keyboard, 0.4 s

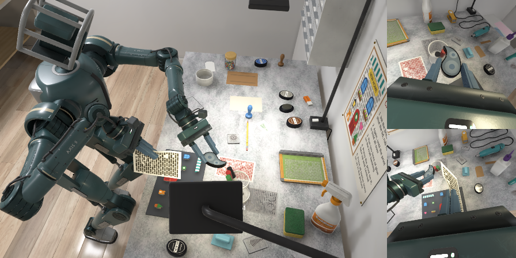R -133 782 624, 69 71 -13, -17 0 -98, 0. L 40 901 710, 53 58 -62, -74 -3 -67, 46. Base. Camera 1086, -1 73 68, 100 2 0

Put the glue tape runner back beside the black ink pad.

L> d2 f1 s12 i1 e2 l2 x10
